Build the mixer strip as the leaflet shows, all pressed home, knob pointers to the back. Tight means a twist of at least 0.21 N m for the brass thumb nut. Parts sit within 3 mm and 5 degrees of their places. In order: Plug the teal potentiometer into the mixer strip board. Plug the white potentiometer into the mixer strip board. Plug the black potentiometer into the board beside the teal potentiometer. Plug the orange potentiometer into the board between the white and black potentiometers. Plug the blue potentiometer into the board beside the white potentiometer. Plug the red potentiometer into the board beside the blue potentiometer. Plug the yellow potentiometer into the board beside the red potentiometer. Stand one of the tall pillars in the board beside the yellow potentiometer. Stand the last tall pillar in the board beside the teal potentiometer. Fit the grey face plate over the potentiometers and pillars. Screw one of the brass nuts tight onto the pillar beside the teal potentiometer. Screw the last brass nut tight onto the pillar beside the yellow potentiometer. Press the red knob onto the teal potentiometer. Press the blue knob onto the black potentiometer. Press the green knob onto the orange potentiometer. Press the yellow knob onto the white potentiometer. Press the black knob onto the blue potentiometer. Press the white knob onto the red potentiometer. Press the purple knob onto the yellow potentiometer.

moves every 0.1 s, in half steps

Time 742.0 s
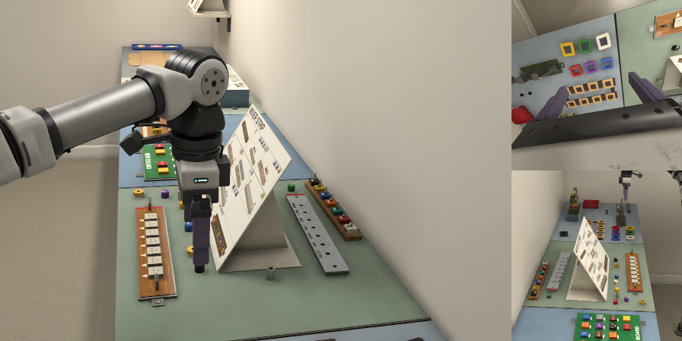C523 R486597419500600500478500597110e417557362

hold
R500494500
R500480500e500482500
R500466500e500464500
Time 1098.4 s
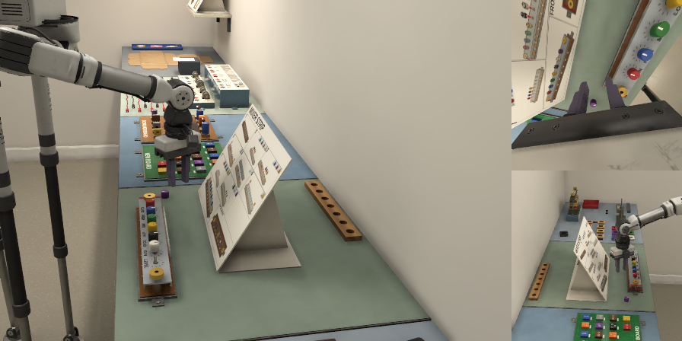C523 R458643569500600500430500429031e379557533

B489500519
R503502499
hold
hold
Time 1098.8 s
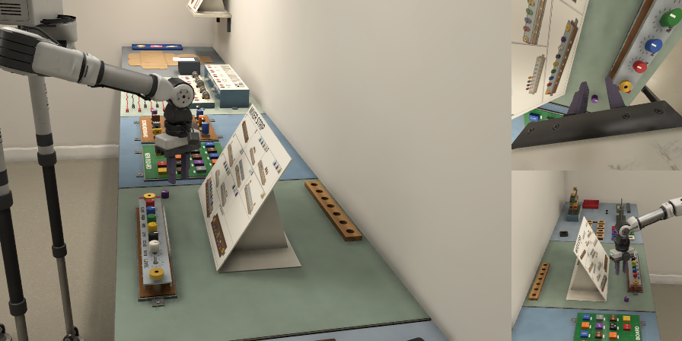C523 R458643572500600500431500427031e379557536

hold
hold
hold
E496500
E477500
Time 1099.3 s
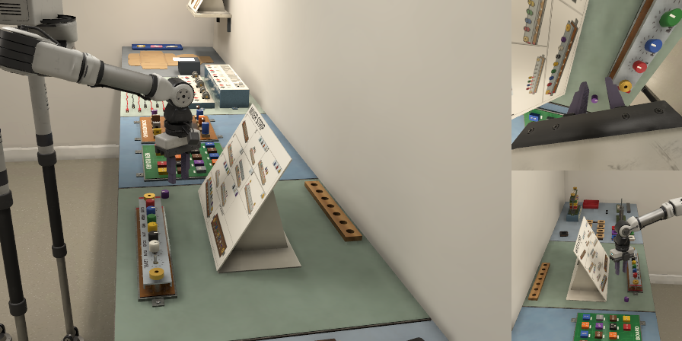C523 R458643572500600500431500427031e379557536

E446500
E413500
E390500
E383500
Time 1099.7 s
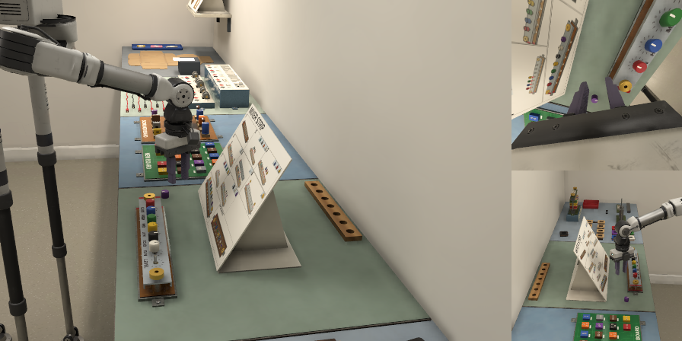C523 R458643572500600500431500427031e379557536

E396500
E425500
hold
hold
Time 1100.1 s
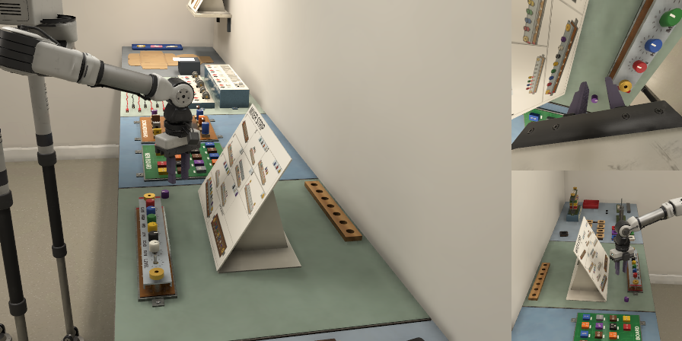C523 R458643572500600500431500427031e379557536

hold
hold
hold
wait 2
R495496526500508500500
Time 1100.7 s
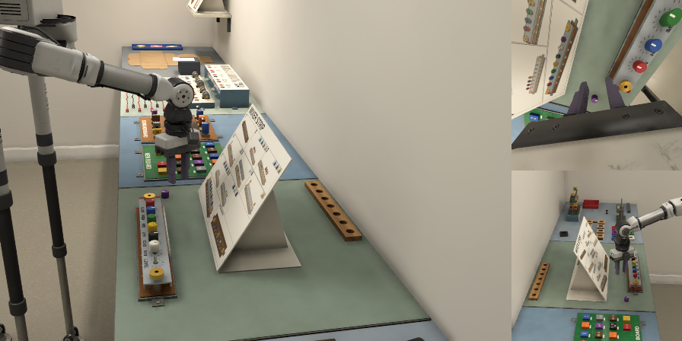C523 R458643572500600500431500428031e379557536

R489492554500518500505
R484492582500540500500
R479500599500562500500
R479520603498574501500
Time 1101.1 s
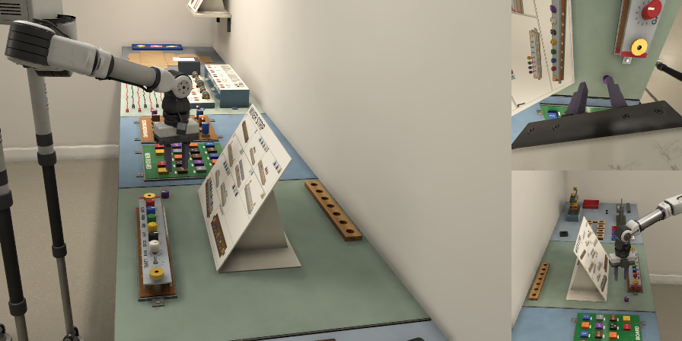C523 R454643591501600500410500456036e385554538

R481540592499574503500
R487556564500560500500
R491564536502544499500
R496552517502526499500
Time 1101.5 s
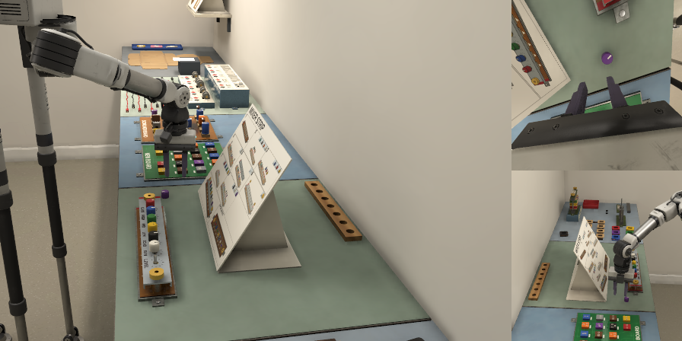C523 R451655603500600500400500494036e397558540

R500534506500512500500
R500516500
R500506500
hold
hold
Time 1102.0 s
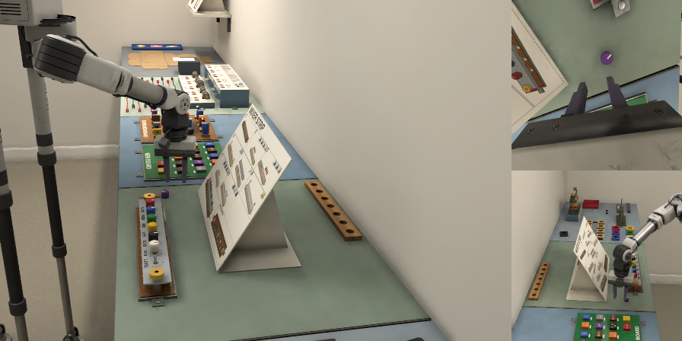C523 R452658604500600500400500497036e399561540

hold
hold
R485500480
R471504460e446498483
R468508457
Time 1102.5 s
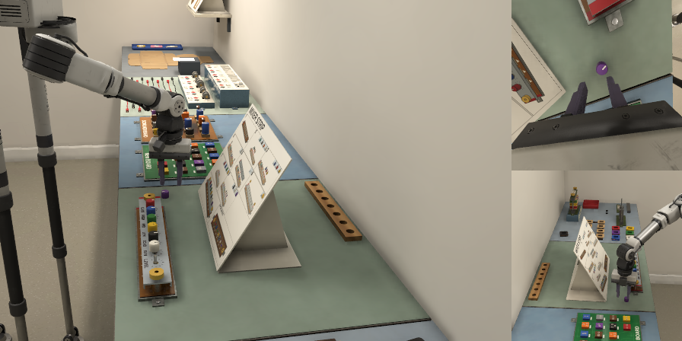C523 R448659598500600500400500497036e394561539

R476512467
R488520481
R493528494
R498526501
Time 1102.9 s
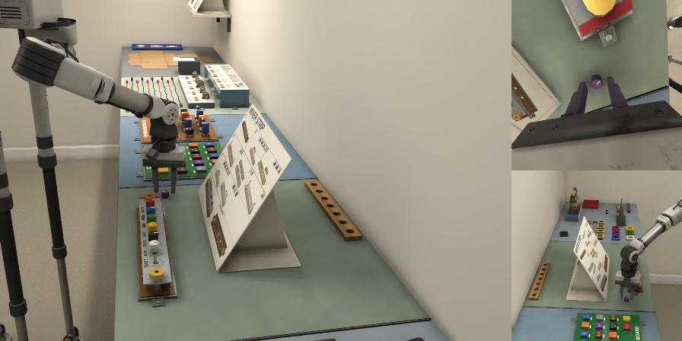C523 R445663595500600500400500497036e389563537

R501518502
hold
hold
R499500498500500500464
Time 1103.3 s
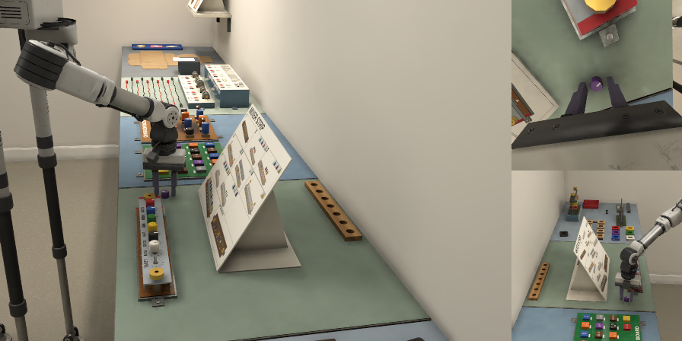C523 R445665595500600500400500497036e390564537

hold
hold
hold
hold
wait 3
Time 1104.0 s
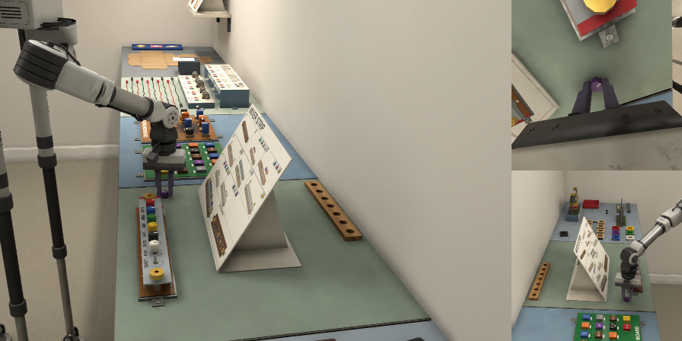C523 R445665595500600500400500497021e389564537

R502472499
R502444499
R500420494500496500500
R500412483501488502500
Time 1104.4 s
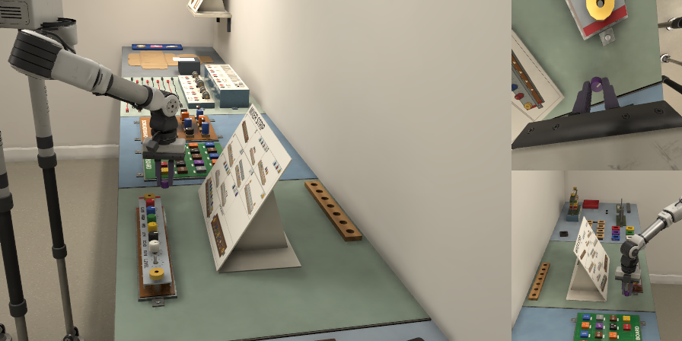C523 R445654594500600500400500496021e386557537

R506430450501468502500
R511460420502448499500
R512484407502434499500
R511496409500426500500
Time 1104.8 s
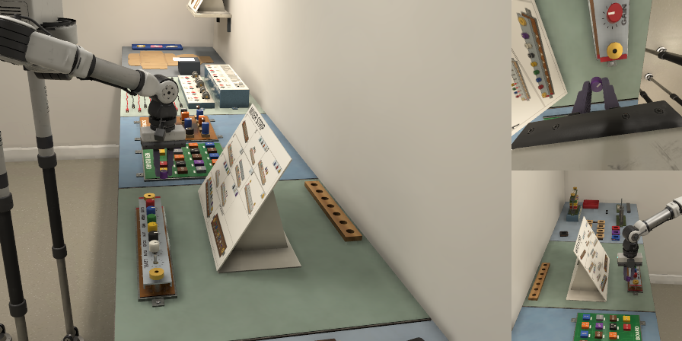C523 R447644580500600501407500462021e374552537

R510500412499422498500
R510500412499422498500
R510500412500422500500
R510502412500422500500
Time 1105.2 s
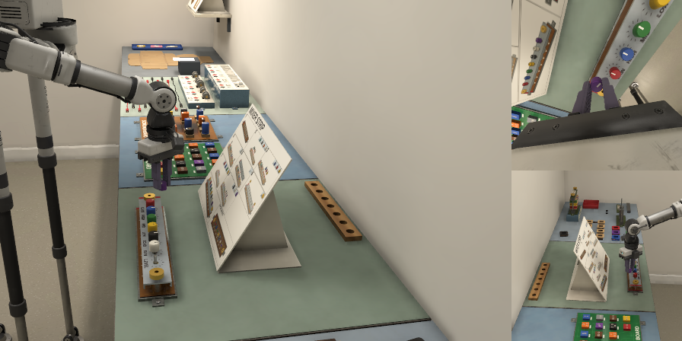C523 R449644560500600501443500418021e367556535

R510502412499422498500
R510500412499420498500
R511500414499420498500
R511502414500422500500
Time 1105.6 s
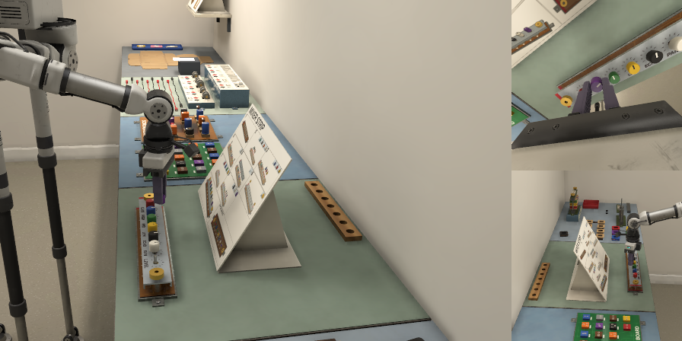C523 R451644541500600501498501400021e364561534

R512500411500422500500
R512500411499420498500
R510500412499420498500
R510502412499422498500
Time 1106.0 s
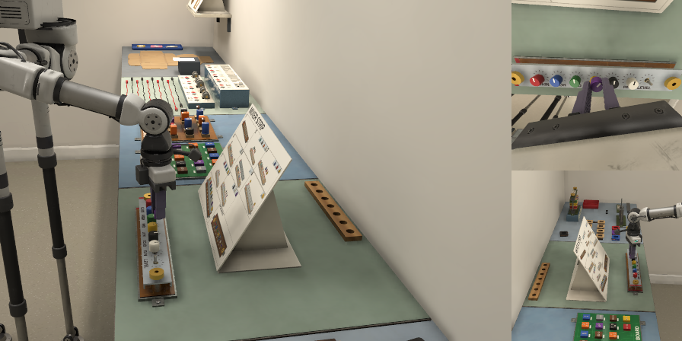C523 R453644522500600501553501415021e365566533

R512500407499424498500
R510502401498428501500
R510504407498446501500
R509510421498466501500
